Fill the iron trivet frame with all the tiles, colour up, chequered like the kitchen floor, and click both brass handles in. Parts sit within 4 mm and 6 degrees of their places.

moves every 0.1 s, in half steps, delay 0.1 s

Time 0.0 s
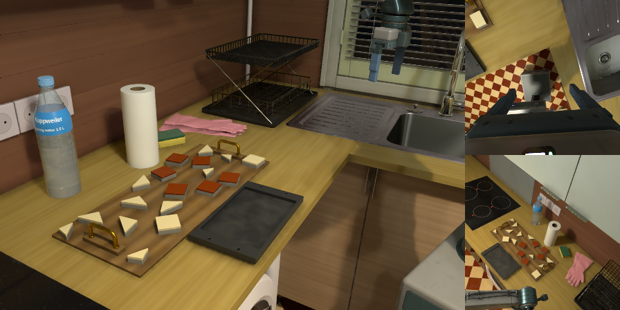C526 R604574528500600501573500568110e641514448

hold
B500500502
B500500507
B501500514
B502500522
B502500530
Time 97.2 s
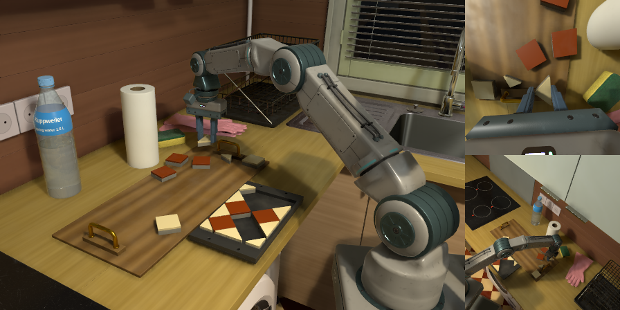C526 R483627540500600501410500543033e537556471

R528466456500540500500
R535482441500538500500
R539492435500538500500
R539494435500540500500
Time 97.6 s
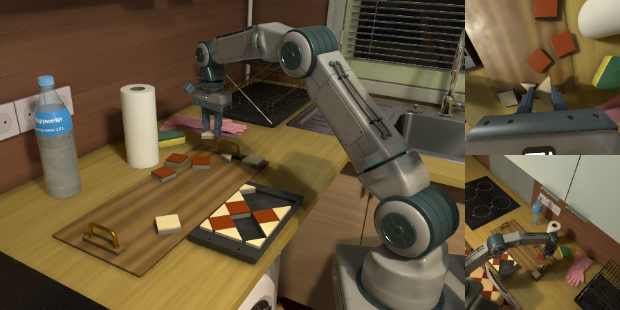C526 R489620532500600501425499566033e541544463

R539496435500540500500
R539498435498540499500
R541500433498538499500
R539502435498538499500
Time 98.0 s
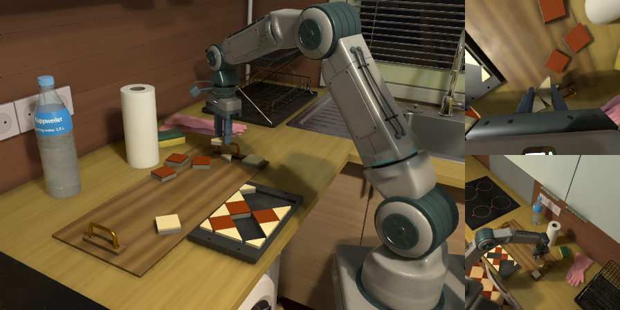C526 R497619518499600501448499585033e547532451

R539502435500540500500
R539504435500540500500
R539506435500538500500
R539506435498538499500
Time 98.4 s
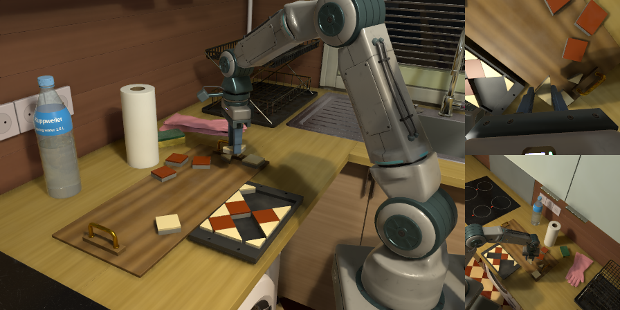C526 R505620504499600501474499597033e554524440

R539508435498540499500
R541510436499540497500
R538514437501538498500
R537518438500538500500
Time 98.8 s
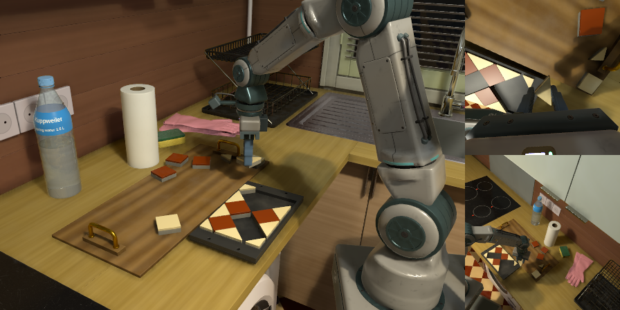C526 R514622491500600501503499600033e561519431

R537524438500540500500
R537528443500540500500
R526528458500536500500
R516526472498532499500
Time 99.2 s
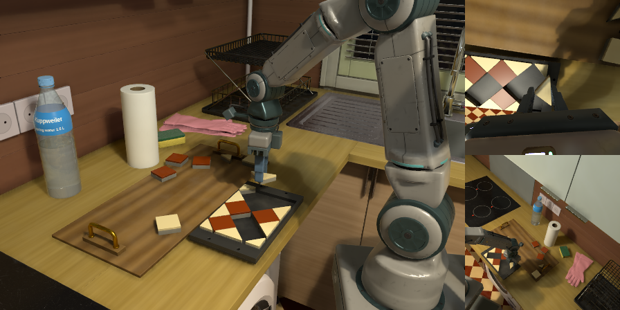C526 R522627478500600501531499595033e568516424

R506518487498522499500
R503510495500512500500
hold
hold
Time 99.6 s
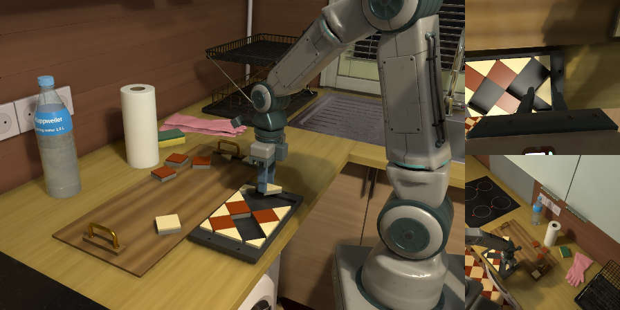C526 R524631474500600500546500589033e568516423

hold
R499502502
R499508502
R500518500
R500528500
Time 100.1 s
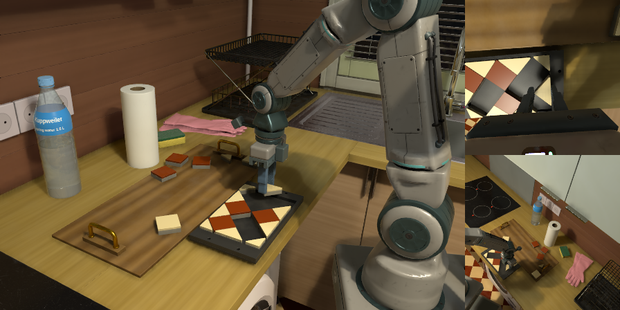C526 R524632474500600501547500588033e567516423

R502524501
R502512504
R502504504
hold
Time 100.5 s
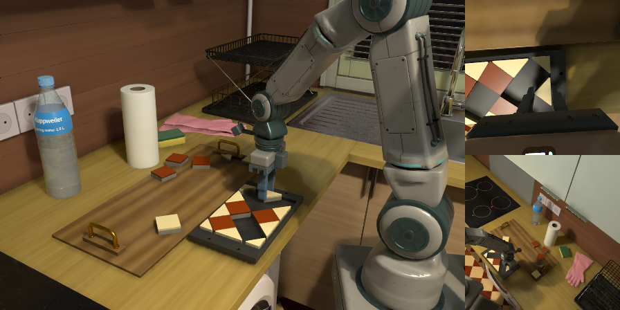C526 R524636475500600501547500588033e565517425

hold
R500500500500500500510
R500500500500500500506
hold
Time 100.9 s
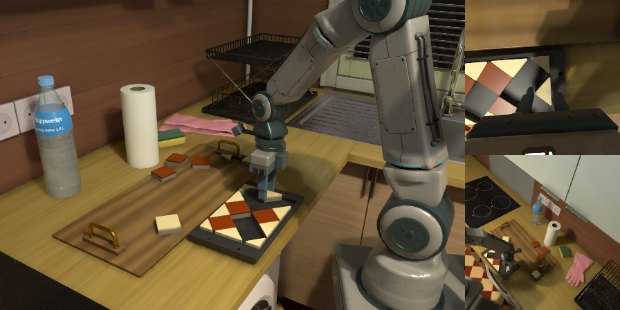C526 R524636475500600500547500588043e564517425

hold
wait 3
R500488500
R496478502
R484474513501498503500
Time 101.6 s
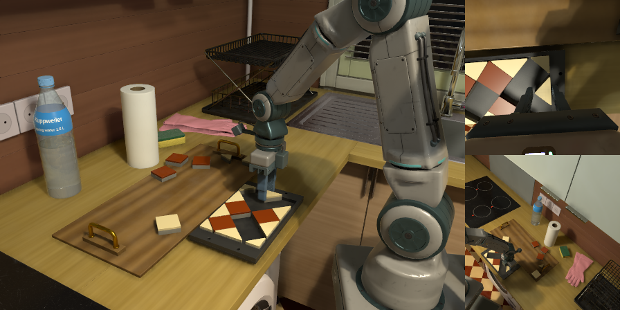C526 R524635475500600500547500588039e565517425

R466478528501498503519
R445482545501496503500
R430484557501496503500
R423488564502496504500
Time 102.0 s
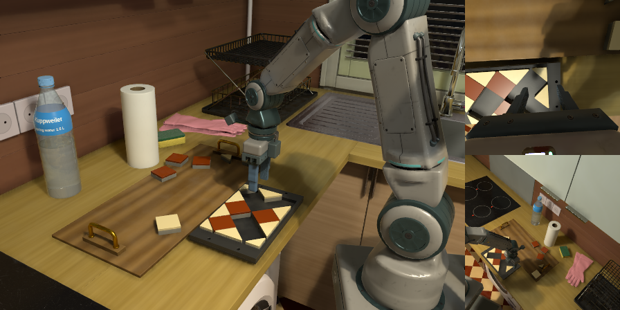C526 R519631479498600501546500589058e563517427

R422492565502496504500
R422496565502496504500
R421498567502496504500
R421500567502496504500
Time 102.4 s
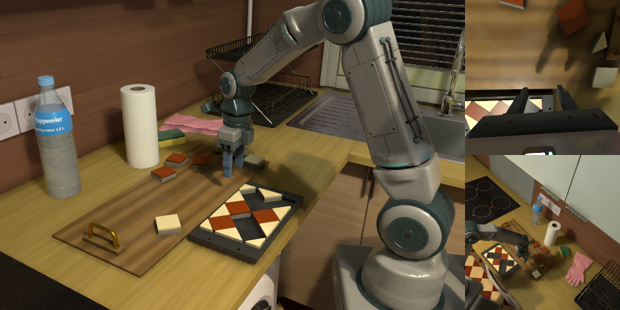C526 R501628493496600502543500591058e551523435

R420500564502496504500
R420502564502496504500
R422502565504496505500
R422506565504496505500
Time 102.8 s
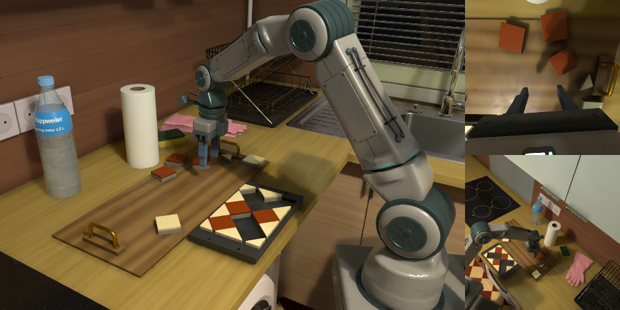C526 R486628505494600502540500592058e540533445

R423506564501494506500
R429510558501494506500
R439512551502496504500
R455512537502498504500
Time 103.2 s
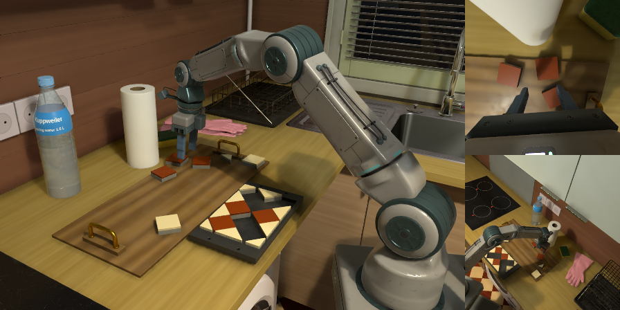C526 R470629519491600503536500593058e530547455

R472510524502498504500
R487506513
hold
hold
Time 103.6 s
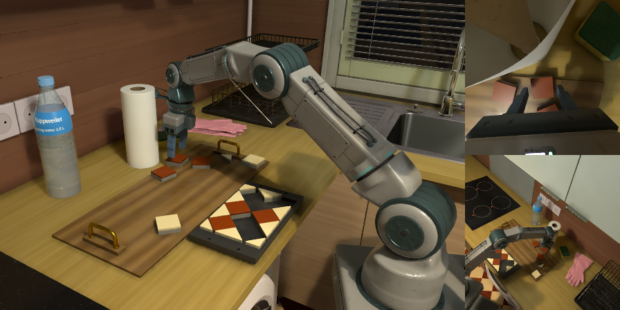C526 R462632526489599504535500594058e526555460

hold
R501510498500498500500
R499522497
R499526497
R501518498
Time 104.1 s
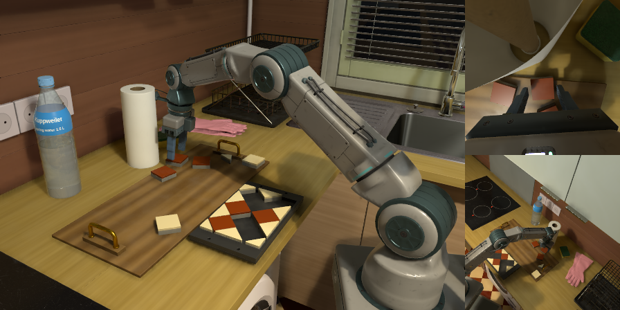C526 R461634526488599504534500594058e526555460

R500510500
hold
R500502500
R500500500500500500460
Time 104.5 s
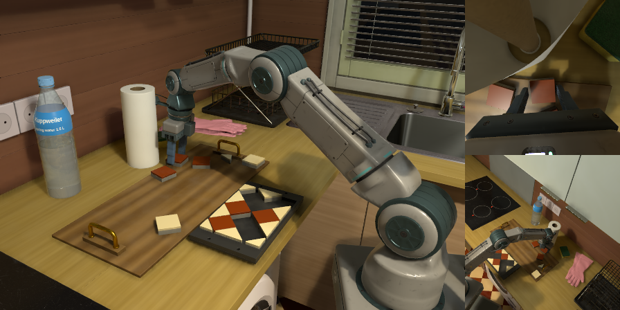C526 R461637526488599504534500594058e526556461

R500500500500500500460
R500500500500500500460
R500500500500500500490
R500500500500500500490
R500500500500500500490
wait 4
R500484500
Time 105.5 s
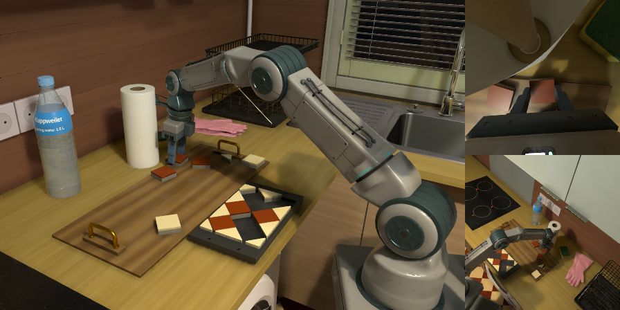C526 R461637526488599504534500594049e526556461

R504470498
R515462486500494500500
R530466470500486500500
R549468453500480500500
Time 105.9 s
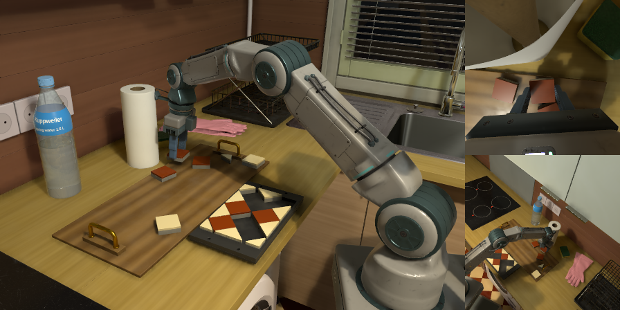C526 R462632525488599504533500595049e527553459

R563474439500478500500
R573480429500478500500
R575486425500478500500
R577490426498478499500
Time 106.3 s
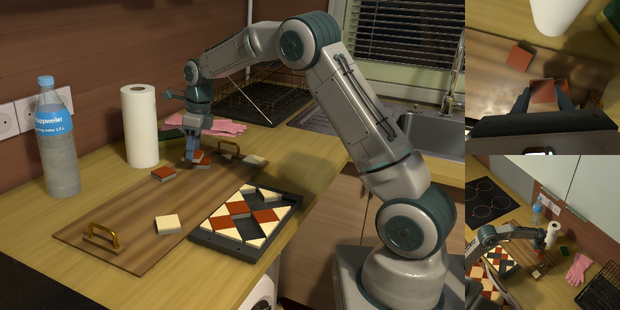C526 R477627511487599503516499599049e538538451

R577494426498478499500
R578498425498476499500
R576500424500476500500
R575502425500478500500
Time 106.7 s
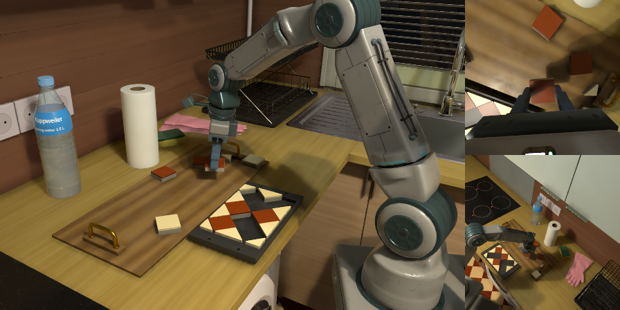C526 R493626495487599501499499600049e551526441

R575504425498478499500
R574510430498478499500
R568514435498478499500
R551516450498478499500
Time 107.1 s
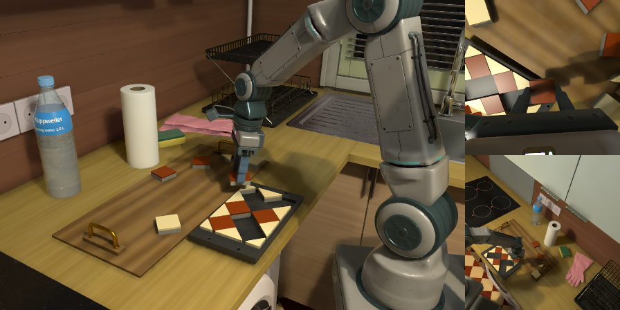C526 R509628480487599498483499599049e563518431

R532514466501482498500
R517512482501488498500
R507506493500494500500
hold
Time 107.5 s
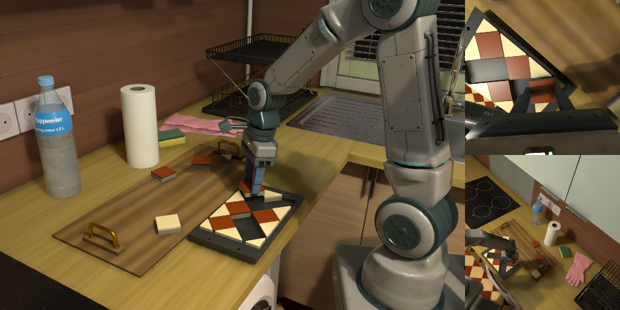C526 R515630474488599498472499596049e568516427

hold
R500500500
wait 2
R498502499500498500500
R498506499
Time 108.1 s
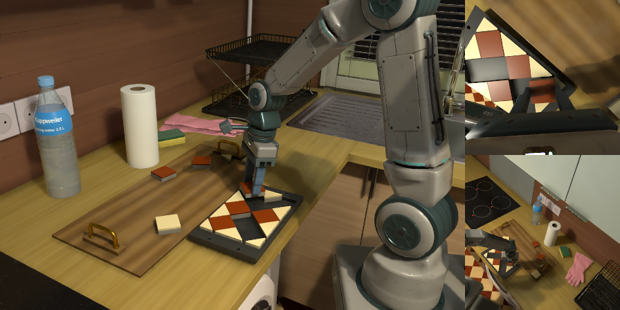C526 R515631474488599497472499596049e568516427

R498508499
R500510500
R500510500
R500512500
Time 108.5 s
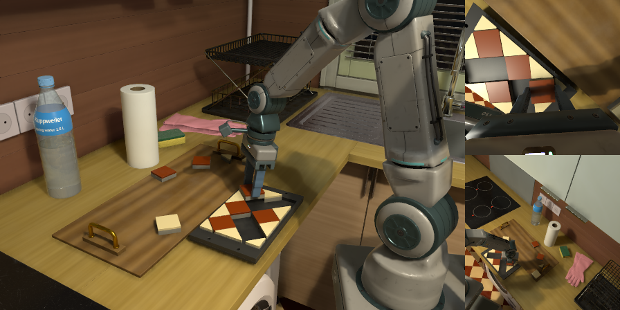C526 R515633474488599497471499596049e567517428

R499510502
R498506503
R497502505
hold
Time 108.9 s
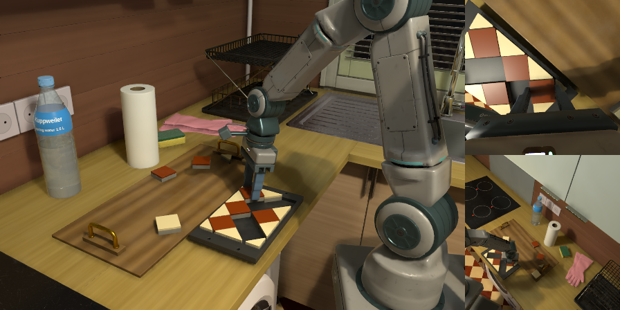C526 R514635474488599497471499596049e566517429

hold
R502500501500500500510
R502500501500500500506
R500500500
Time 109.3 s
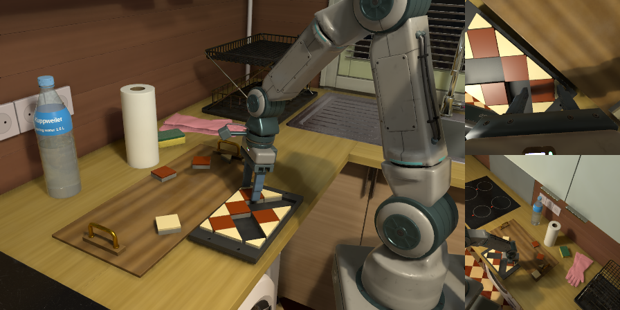C526 R514635475488599497471499596059e566517429

hold
hold
hold
R500488500
R499478504500498500500
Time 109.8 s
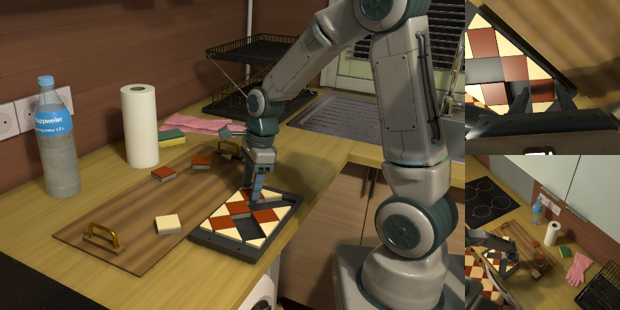C526 R514635475488599497471499596055e566517429

R495476521501494498500
R488480543501490496497
R479484566501488496500
R474488584501486496500
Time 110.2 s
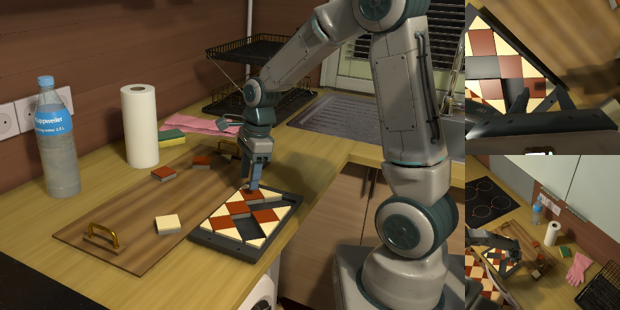C526 R513630479490599497467499594054e566517430

R474492591502484497500
R473496593503484495500
R471500592503484495500
R471502592503484495500
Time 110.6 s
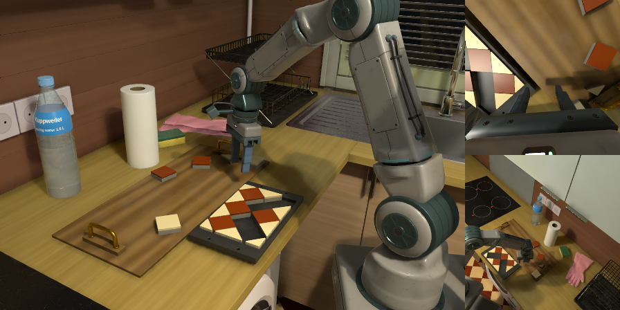C526 R507628499494600497456500590052e558523441

R471504592502486497500
R474506591502486497500
R474510584504484498500
R477512574505484496500
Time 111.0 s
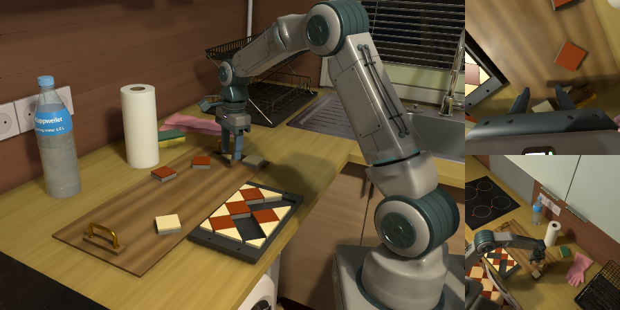C526 R501629519497600498446500584052e550532454

R484514552505486496500
R490514532502488497500
R496508517
hold
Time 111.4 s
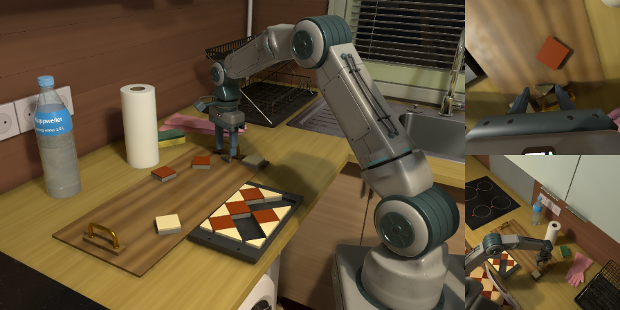C526 R498632528500600500438500578052e546540462

hold
hold
hold
R500512500
R500524500e490506500
